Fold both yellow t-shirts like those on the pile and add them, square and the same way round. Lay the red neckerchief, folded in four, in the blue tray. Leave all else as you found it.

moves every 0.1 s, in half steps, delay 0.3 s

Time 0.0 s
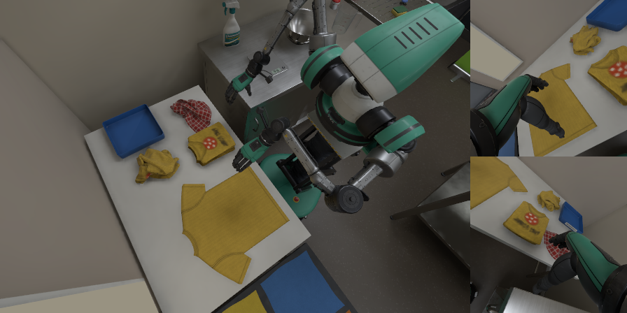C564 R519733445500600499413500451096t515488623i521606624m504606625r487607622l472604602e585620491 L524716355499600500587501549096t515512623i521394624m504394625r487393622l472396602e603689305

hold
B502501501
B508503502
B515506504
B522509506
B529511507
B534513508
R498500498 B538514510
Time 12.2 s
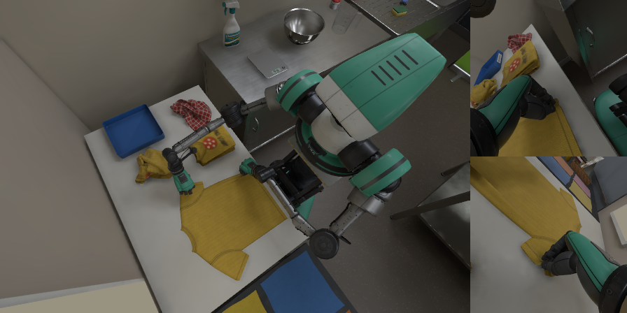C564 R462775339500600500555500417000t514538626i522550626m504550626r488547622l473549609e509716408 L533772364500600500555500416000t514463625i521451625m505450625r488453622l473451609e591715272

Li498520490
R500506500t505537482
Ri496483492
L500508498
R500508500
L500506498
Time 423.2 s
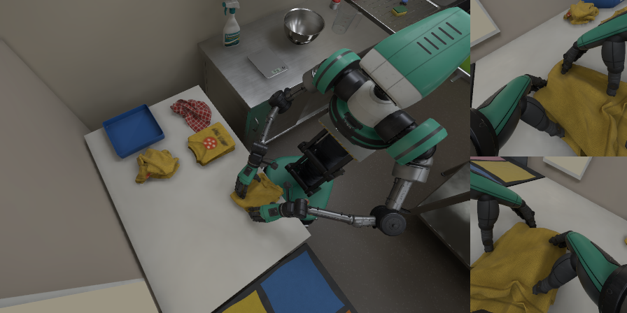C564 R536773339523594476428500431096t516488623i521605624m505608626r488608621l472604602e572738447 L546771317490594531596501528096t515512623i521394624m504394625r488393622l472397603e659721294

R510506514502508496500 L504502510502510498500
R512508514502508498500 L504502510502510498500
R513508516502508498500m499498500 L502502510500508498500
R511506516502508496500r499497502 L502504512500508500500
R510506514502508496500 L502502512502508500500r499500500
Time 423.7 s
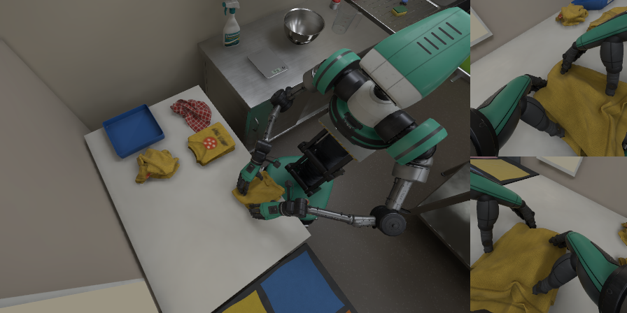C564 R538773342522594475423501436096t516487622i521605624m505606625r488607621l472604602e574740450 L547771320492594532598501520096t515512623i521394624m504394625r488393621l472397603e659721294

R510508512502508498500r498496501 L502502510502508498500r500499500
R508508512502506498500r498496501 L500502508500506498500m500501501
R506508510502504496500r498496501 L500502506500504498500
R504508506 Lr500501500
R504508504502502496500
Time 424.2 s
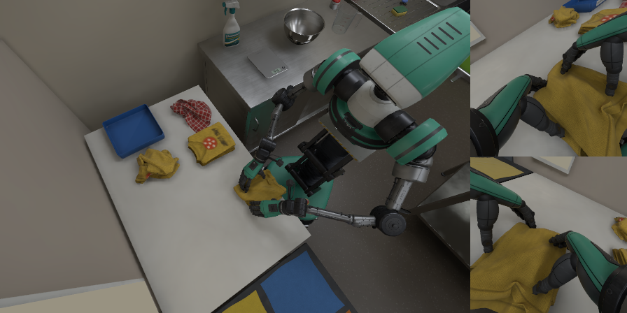C564 R540773346519594473419500442096t516487622i521605624m504606625r488607622l472604602e578741454 L548771322495594533599501513096t515512623i521394624m504394625r487392621l472397603e658721294

R502508502m500499501
hold
Rr498496501 L500504502500502498500r500501501
hold
hold
Rm499499500
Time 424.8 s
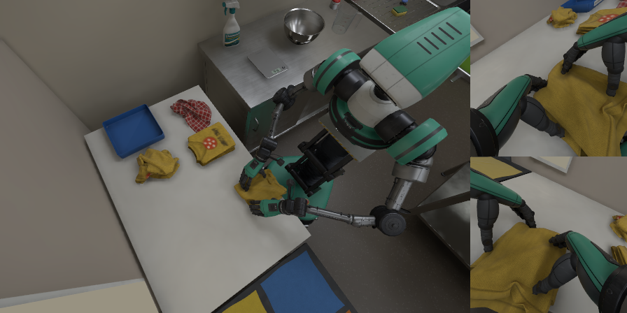C564 R541773347519594473418500443096t516487623i521605624m504606626r488607622l472604602e578742454 L548771323495594533599501513096t515512623i521394624m504394625r487393621l472397603e658721294

hold
Lm499501500r500501500
hold
hold
hold
hold
Rm499500500
Rm500500499 Lm500501501
Rm500500499r498496501
Rm500499500
Rm500500501
hold
hold
hold
hold
Rr497495501
Lm500501500
hold
hold
Rr498496502 Lr500501500
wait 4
Rm500499501
hold
Rm500499500
hold
hold
hold
Rr499496501
hold
hold
Rr498497501
Lr500500501
hold
hold
Rm499500500 Lm499500501r500501500
hold
hold
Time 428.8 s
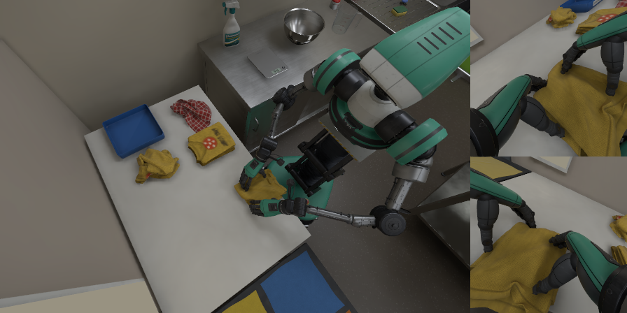C564 R541773347519594473418500443096t516487623i521605624m504607625r487607621l472604602e578742454 L548771323495594532599501512096t515512623i521394624m504394625r487393621l472397603e658721294

hold
Lm500501500r500501500
hold
Rm501500500
hold
Lr500501500
Rr498497500
Rm499500500
hold
Rr498497501
hold
hold
Rr498496502
Rm500499501
hold
hold
hold
hold
Rm500499500
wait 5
Lr500500501
Rr499497501
R500502500t499511502i500496501m500496500r499495501l500497502 L498498500t500491501i500509501m500505500r500505500l500503502
R500488502t499516502i500491501m500491500r500490500l501493504 L500484500t500485501i500514501m500510500r500511500l500508504
R500472502t500517501i500488501m500488500r500488500l501491504 L500468498502500500500t499484501i500515501m500512500r500511500l500510505
R498458502498500500500t500513500i500489500m500488500r500489500l501491504 L500454498500498502500t499486500i500514500m500512500r500511500l500511504
R500452504496500504500t500512500i500489500m500488500r500488500l500493503 L504452500498496506500t500486500i500513500m500512500r500511500l500511502
R506460508490500508500i500489500m500488500r500488500l500491502 L512460506496490514500t500489500i500512500m500512500r500511500l500511501
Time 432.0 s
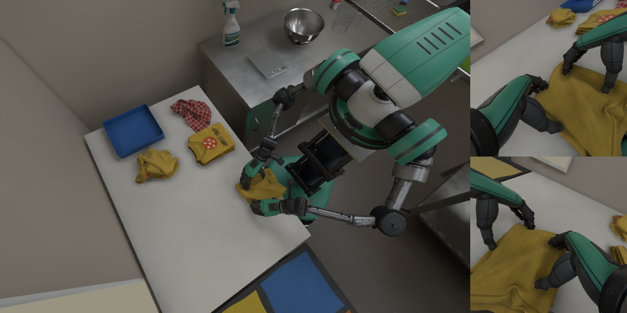C564 R541770347520594474418501443079t515503624i521595626m504597625r488598622l473597606e577741454 L548768323496594533599501512078t515498624i521408625m504403625r488403622l473405607e658720293

R512468514486500514500t500508500i500489500m500488500r500488500l500489501 L520470509497486520500t500495500i500505500m500512500r500511500l500504500
R519476519485500517500t500504500i500501500m500501500r500495500l500494500 L529474515497484522500t500497500i500504500m500505500r500510500l500504500
R523476523485500517500t501517497i500495499m500499499r500497500l500497500 L535476519497484524500m500505500r500505500
R529480527485500517500t500501500i500496500m500496500r500497500l500498500 L543478523497484524500t501493500i500505500m500502500r500503500
R533482529485500517500i500495500m500495500r500496500l500496500 L547482526495484522500t500501500i500500501m500501500l500499500
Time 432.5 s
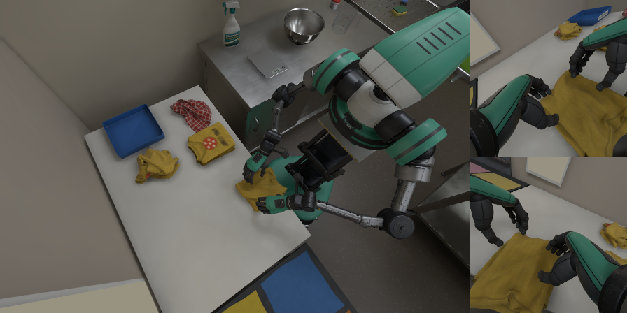C564 R542760350511593465418488444050t515516624i521581626m504581625r488580622l473582609e579741460 L551758324480594529597514521047t515484624i521422625m504421625r488420622l473419609e667720291

R535484531485498517500m500495500 L551484530495484522500t500501500i500499500m500501500l500501500
R537484533483498517500 L551486530497486522500l500501500
R539486533483500517500 L553490530497486522500e565520526
R541490531484500515500 L553492532495484524500e563524532
R539494529484500515500 L551494530495484524500e561526542
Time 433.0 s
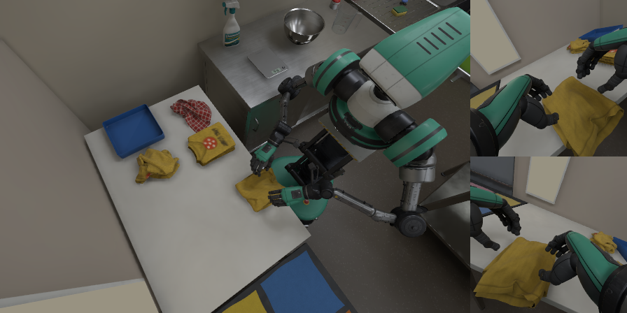C564 R549755357497587452422468447044t515518624i521576626m504576625r488577622l473579609e590740475 L563753330457588521587535534044t515482624i521424625m504423625r488423622l473421609e684725295

R537496525485500517500 L545496529497484522500e560528548
R535496521483500517500 L539498525495484522500e556526552
R533502519483498519500 L537504521493486524500
R531508517483498521500 L533512521491494524500
R527516515483498521500 L529520519489500524500
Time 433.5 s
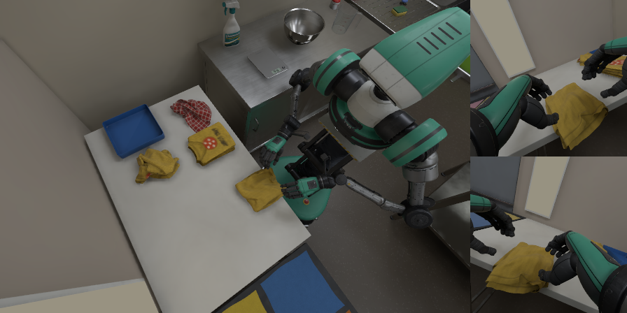C564 R557753364485579441427451453044t515518624i521576626m504576625r488577622l473578609e603738485 L574750337439578511574552543044t515482624i521424625m504424625r488423622l473421609e697730303

R526528513483498521500 L525530517487502524500
R526540513483498523500 L525542517487502524500e535510545
R525548515483498523500 L525552517487502524500e521508533
R524552513483498521500 L523556517487502524500
R522550511485498519500 L517552517489502522500
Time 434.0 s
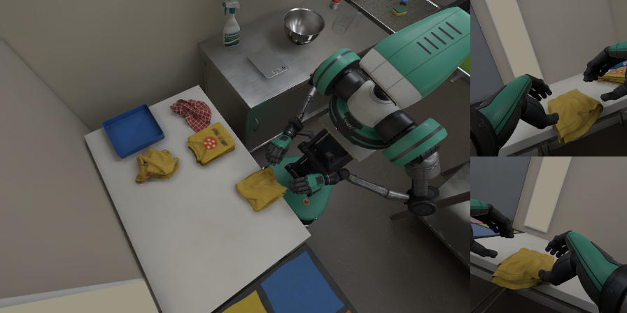C564 R565758369471564428440430462044t515518624i521576626m504576625r488577622l473578609e637736484 L582755342421561501557573538044t515482624i521424625m504424625r488423622l472421609e712734318

R518546509487498516500 L512544514491502520500
R512536506490498512500 L508534510492502514500
R508522504492498508500e500506488 L506522506494502508500
R504510502 L502510504496502504500
hold
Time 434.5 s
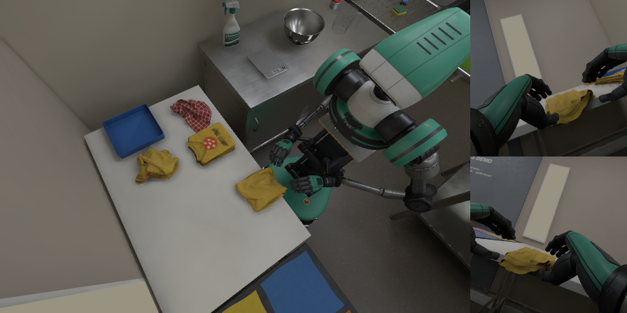C564 R571770372463549421453417470044t515518624i521576626m504576625r488577622l473578609e655736469 L586767346411546497543585530044t515482624i521424625m504424625r488423622l472421609e710736320

L500500500
hold
Rt500496500i500504500m500504500r500504500l500504500 L500502498t500504500i500496500m500496500r500496500l500496500
R498500500500500502500t500493500i500507500m500508500r500507500l500507500 L500508496498504502500t500509500i500492500m500492500r500492500l500492500
R496504498e490504504 L500516494496508506500t500508500
R492506494498500502500t500496500l500503500e484508505 L498524490494512510500
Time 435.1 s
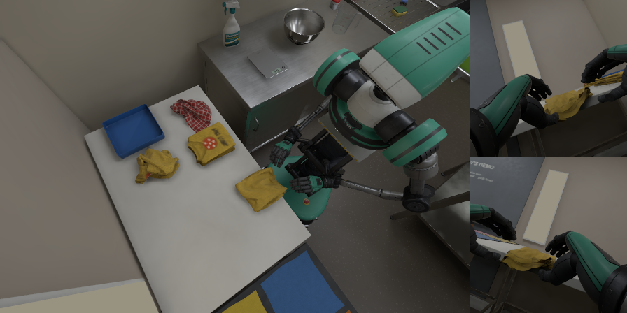C564 R572771372463547420455416472045t515517624i521577626m504577625r488577622l473580609e654736469 L586769346410544497541587528046t515483624i521423625m504423625r488422622l472420610e710737320

R492506492498500502500e482510501 L494526486492514510500
R490506492498500504500r500501500e484510499 L492526486490514510500
R488504492e482512499 L492522486490514512500
R488504492498500502500e482512499 L490520486490514512500
R488504490498500502500e480512499 L486516488492514510500
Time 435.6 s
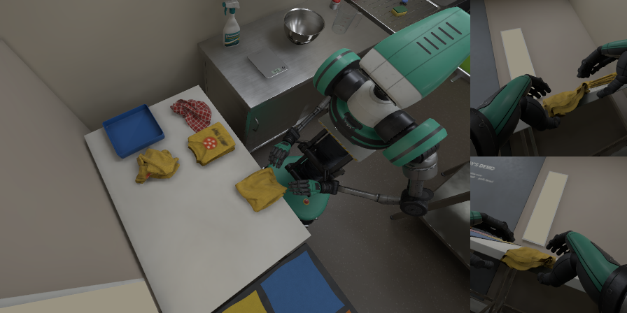C564 R570772370462545419457414473058t515510624i521583626m504584625r488584622l473586609e650738469 L585774344407537504537591518060t515491624i521416625m504416625r488416622l472413609e704737315

R486502490e480510499 L484510489494510508500
R484502491500500502500e478510499 L484504489496506504500e474500487
R482500489e476512499 L482502491498504502500e476498487
R480500487e476512497 L480502489e478500491
R477500485 L478502489e482504495
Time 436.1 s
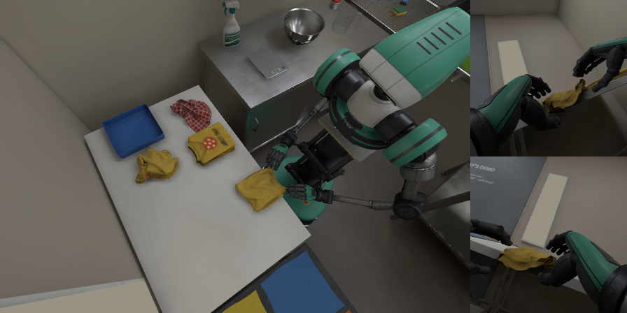C564 R566773368461543419459413474058t515510624i521583626m504584625r488584622l473586609e645741469 L581777341405529511530595509060t515491624i521416625m504416625r488416622l472413609e696738312

R477500485 L476500489e484504499
R478500487 L478500491
R480498489 L480498491
R486502492 L484500495
R490500494 L488500496
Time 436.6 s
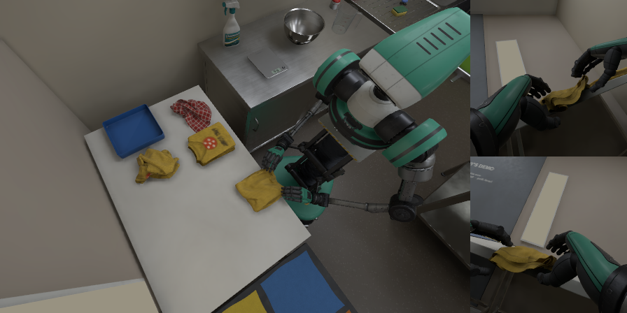C564 R560773364461543418459413474058t515510624i521583626m504584625r488584622l473586609e639744467 L575777338405528512529595508060t515491624i521416625m504416625r488416622l472413609e691738310

hold
hold
hold
Rt500504500i500496500m500496500r500496500l500497500 L502498500t500495500i500504500m500504500r500504500l500503500
Rt500505500i500495500m500495500r500495500l500496500 L502496500500498498500t500494500i500505500m500505500r500505500l500504500
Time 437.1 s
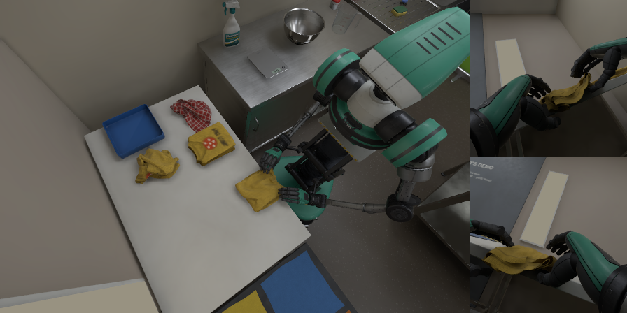C564 R558773363461543418459413474058t515510624i521583626m504584625r488584622l473586609e637746466 L573778337405528512529595508060t515491624i521416625m504416625r488416622l472413609e689739310

Rt500505500i500495500m500495500r500495500l500496500 L502496500t500494500i500505500m500505500r500505500l500504500
Rt500504500i500495500m500495500r500495500l500496500 L502494502502496498500t500496500i500505500m500505500r500505500l500504500
Rt500504500i500495500m500495500r500495500l500496500 L502492502502496496500t500496500i500505500m500505500r500505500l500504500
Rt500504500i500495500m500495500r500495500l500496500 L504492502t500496500i500505500m500505500r500506500l500504500
Rt500504500i500494500m500496500r500495500l500496500 L504494502500498496500t500496500i500505500m500505500r500506500l500504500
Rt500504500i500494500m500495500r500495500l500496500 L502494500502496496500t500496500i500505500m500505500r500506500l500504500
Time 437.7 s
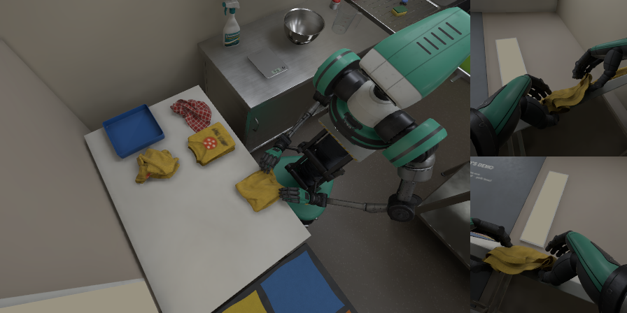C564 R558773363461543418459413474044t515517624i521575626m504576625r488576622l473579609e637746466 L573776337405530510531594510045t515483624i521424625m504424625r488423622l472420610e691738310

Rt500504500i500494500m500496500r500495500l500496500 L502492502502496498500t500496500i500505500m500505500r500506500l500504500
Rt500504500i500494500m500496500r500495500l500496500 L504494502502496498500t500496500i500505500m500505500r500506500l500504500
Rt500505500i500494500m500496500r500495500l500496500 L504494502t500496500i500505500m500505500r500506500l500504500
Rt500505500i500494500m500496500r500495500l500496500 L502492502500498496500t500496500i500505500m500505500r500506500l500504500
Rt500505500i500494500m500496500r500494500l500495500 L502494500500498496500t500495500i500505500m500505500r500506499l500505500
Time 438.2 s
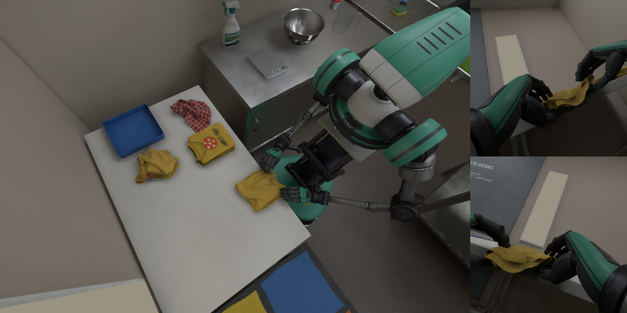C564 R558773363461543418459413474031t515522625i521567626m504569625r488569622l473573609e637745466 L574775337406533508533594511032t515478624i521431625m504431625r488432622l472426610e693738310

Rt500505500i500494500m500495500r500494500l500495500 L502494500502498498500t500495500i500505500m500505500r500506499l500505500
R502500502t500505500i500494500m500495500r500494500l500495500 L502496500t499495500i500505500m500505500r500506500l500506500
Rt500505500i500493500m500495500r500494500l500495500 L500496500500498498500t499495500i500505500m500505500l500506500
R500500500t500505500i500493499m500495500r500494500l500495500 L500498500t500495500i500505500m500505500r500505500l500506500
Rt500506500i500493499m500495500r500494500l500495500 Lt500495500i500505500m500505500r500505500l500506500
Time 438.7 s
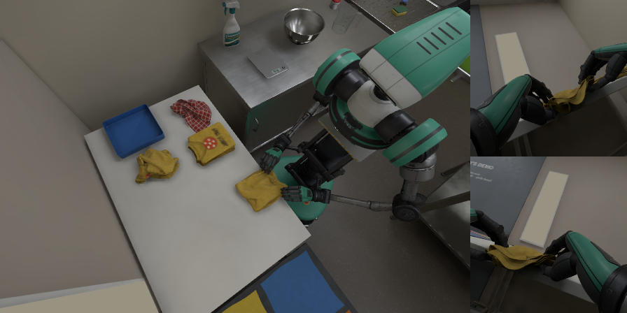C564 R558773363461543418459413474015t515530625i521557626m504562625r488560622l473566609e637746466 L575774337407535506536593513017t516471624i521439625m504439625r488442621l472434610e695737310

Rt500506499i500494498m500495500r500494499l500495500 Lt500495500i500506500m500505500r500505500l500506500
Rt500507499m500495500r500494499l500495500 Lt500494500i500506500m500506500r500505500l501506500
Rt500503499m500495500r500495500l500494500 Lt500493500i500507499m500506500r500504500l501506500
Ri499499499m500494499r500497500l500494500 Lt500492499i500508498m500507499l500506499
Ri499499500m500494499l500494500 Lt500488496i499509497m500505497
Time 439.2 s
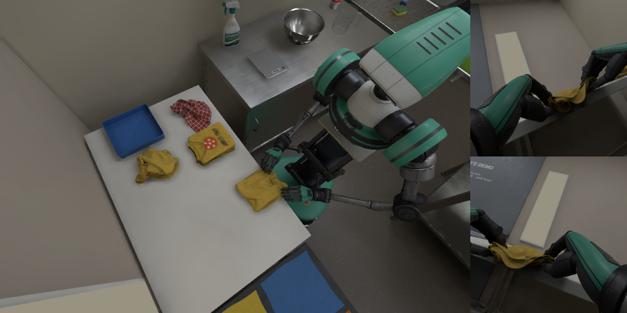C564 R558773363461543418459413474004t515534625i522551626m504555626r487550622l473557609e637745466 L575773337407536505536592513004t515465625i521446627m504447626r488450622l472445610e696737311

Rt500509498i499496499m500498499 Lt502475490i498515494m501508495l500503500
Rt501522493i499489496m500496497 Lt504463484i497521491m501511494
Rt503533486i498482492m501492495 Lt504461482i497522490m501512494
Rt504536483i498480491m501490495
Ri497481491
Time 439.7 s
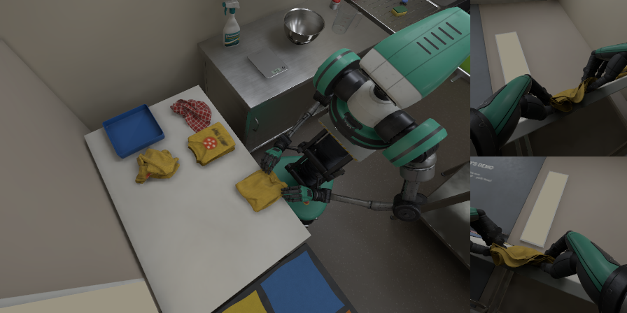C564 R558773363461543418459413474002t515534625i521552626m504552626r487548622l472549610e637745466 L575773337407536505536592513001t515465626i521449626m504449626r487452622l472451609e696737311

hold
Ri497480491
hold
Rm500489494
hold
Rt504535483
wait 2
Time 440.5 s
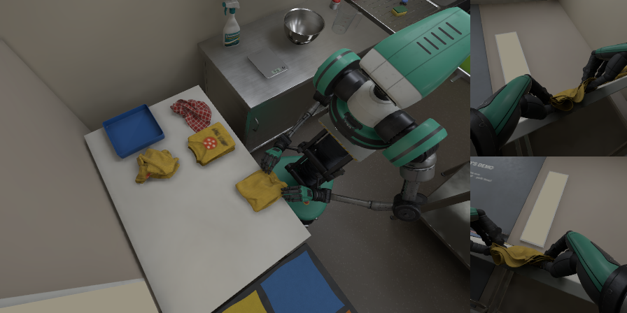C564 R558773363461543418459413474001t515536625i522551626m503552626r487548622l472549610e637745466 L575773337407536505536592513001t516464626i522448626m504449626r487452622l472451609e696737311

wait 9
R498494500502502500500 L498494500502496498500
R498488502502502498500 L498486498504494496500
R496480502504502496500 L496474496506490492500
R494476500506502494500 L492466494508488490500
R492472498506504494500 L490462492510486488500
R492470496506504496500 L488462492510484488500
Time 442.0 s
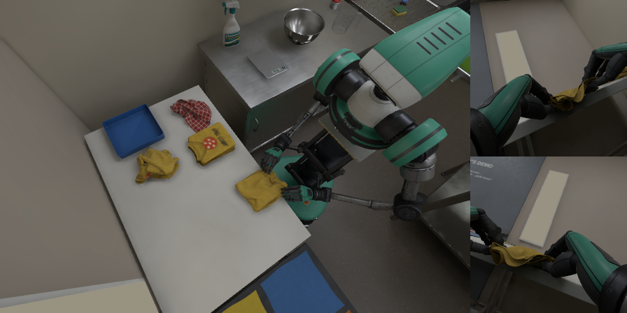C564 R558772363461544419458413473000t515536625i522551626m503552626r487548622l472549610e638745467 L574772337407538503538591516000t516464626i522448626m504450626r488453622l472451609e698737311

R490470496506504496500 L488464490508484488500
R490468494506502494500 L488464490508486488500
R488466494508502492500 L486464488508490488500
R486466492510502490500m502489495 L484462487508494488500
R482464489510502490500 L481460485506496488500
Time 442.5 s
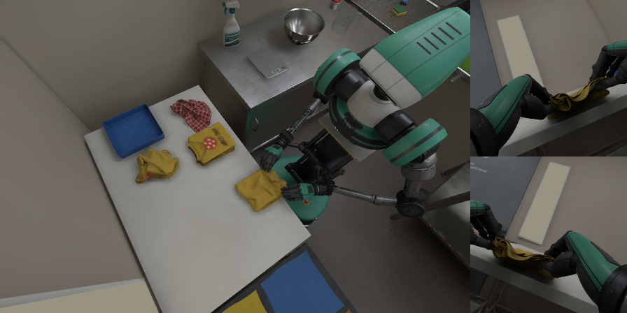C564 R555766363461550423453417470000t515536625i522551626m503552626r487548622l472549610e637744469 L572764335412547496544585527000t516464626i522448626m504450626r488453622l472451609e702738316

R478460487510502490500 L479460485506498486500
R476458487510502488500 L475460485508498486500
R474460487510502488500 L473458483508498486500
R469460485510504488500 L473462481506498486500
R469462483510504490500 L473464481506498486500
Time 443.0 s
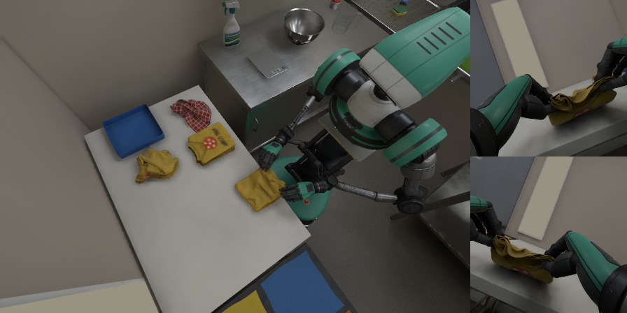C564 R551757360464559428446424464000t515536625i522551626m503551626r487548622l472549610e627745474 L568754331418557494552578536000t516464626i522448626m504450626r488453622l472451609e702739318

R469462483510502490500 L473466481508498486500
R467466483510502488500 L471468481508498486500
R467470483512502488500 L471472479508498486500
R467476483512502488500 L471476479507498484500
R467478483512500486500e427490476 L469478477507500482500
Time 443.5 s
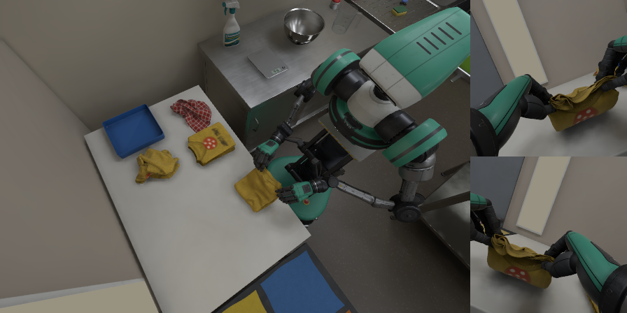C564 R542746355470570435436435459000t515536625i522551626m504552626r487548622l472549610e605746472 L560744326427568498561567542000t516464626i522448626m504450626r488453622l472451609e690736307

R465480481512500486500e429488472 L467480477509500482500t504461481
R463482481514502486500e435486464 L467482477509500482500
R463482479513502484500 L467482477509498482500
R463482479511502484500 L465482475509498484500
R461484479511500484500 L465484475509500484500
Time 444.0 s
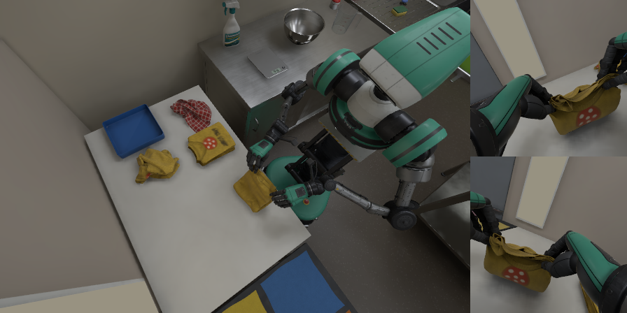C564 R535741351479578441429446454000t515536625i522551626m504552626r487548622l472549610e590745466 L553739321437578502569555547000t516464626i523448626m504452625r488453622l472451609e680732301

R459486477513500484500 L463486473509500482500
R459488475514502486500 L463488473509500482500
R463490477512502486500 L465490475507500484500
R467492481510502488500 L469492477508498486500
R476494487506500492500 L477496483506498490500e468482495
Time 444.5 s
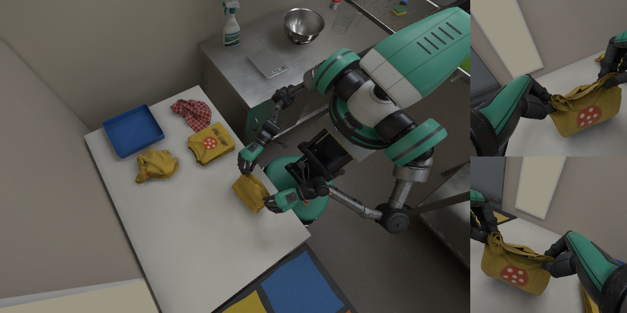C564 R526737345491587451422463449000t515536625i522551626m504552626r487547622l472549610e576740454 L544735315450586510577539551000t515464626i523449626m504452625r488453622l472451609e666727297

R484498491504500494500 L486498488504500492500
R490498496 L494500492
hold
hold
hold
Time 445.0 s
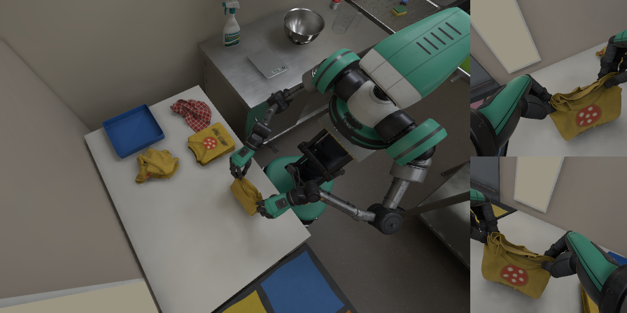C564 R519736340500591458419476447000t515536625i522551626m504552626r487547622l472549610e568736444 L537733311461591516581525553000t515464626i523449626m504452625r488453622l472451609e656722296

hold
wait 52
L500496498
R500486502e504490496 L500484500e499506518
R500466502e512474490 L500466500e497502536
R500448502e516460487 L502452500e495490542
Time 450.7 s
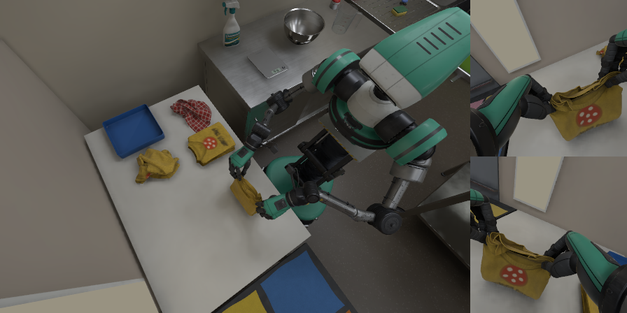C564 R519736340500591458419476447000t515536625i522551626m504552626r487547622l472549610e568736444 L537733310461591516580526554000t515464626i523449626m504452625r488453622l472451609e656723296

R502448502e514456488 L504448500e495482540
R500454502e514458490 L502454500498498500500e495482538
R498464500e516462491 L500464500e497480538
R498480500e516472493 L498482500500500500500e499490536
R498496500e510490496 Le499502526
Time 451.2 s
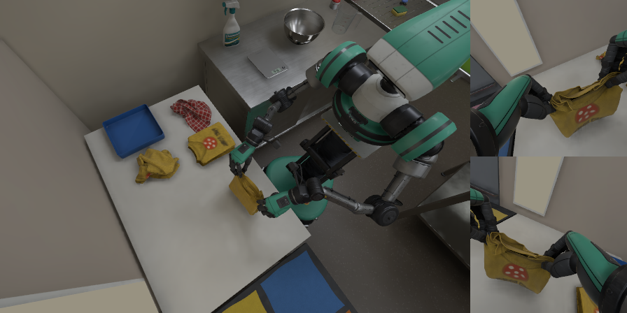C564 R519725340500591458419476447000t515536625i522551626m504552626r487547622l472549610e571729441 L538723310461591516580526554000t515464626i523449626m504452625r488453622l472451609e655721303

hold
hold
L500496498
hold
hold
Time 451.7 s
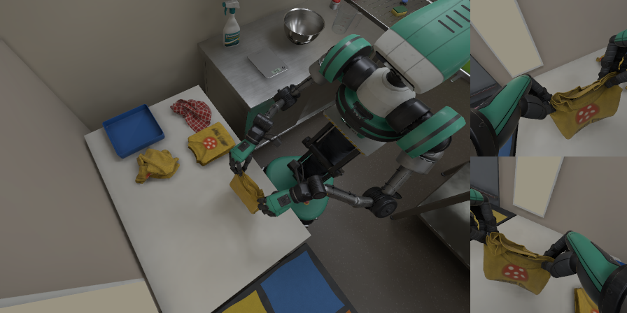C564 R519722340501591458419476447000t515536625i522551626m504552626r487547622l472549610e574724440 L537720310460591516580526554000t515464626i523449626m504452625r488453622l472451609e654720311

hold
R500498502
hold
hold
hold
R502496510 L504496510
